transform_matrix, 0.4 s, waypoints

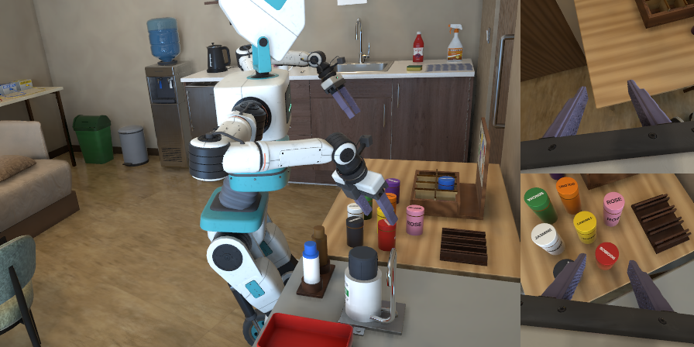R 392 -327 911, 39 38 -83, 70 -72 0, 72. L 371 395 1010, 54 -20 -82, -34 -94 0, 70. Base. Camera 262 -1450 1459, -14 93 -35, 99 12 -8
right matrix: 0.598 0.698 0.394 0.392 0.583 -0.716 0.384 -0.327 0.550 0.000 -0.835 0.911; gripper: 0.072
left matrix: 0.769 -0.342 0.540 0.371 -0.279 -0.940 -0.198 0.395 0.575 0.002 -0.818 1.010; gripper: 0.070
base: 0.000 0.000 0.000

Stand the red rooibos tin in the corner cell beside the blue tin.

right matrix: 0.593 0.704 0.390 0.411 0.588 -0.710 0.388 -0.305 0.550 0.000 -0.835 0.870
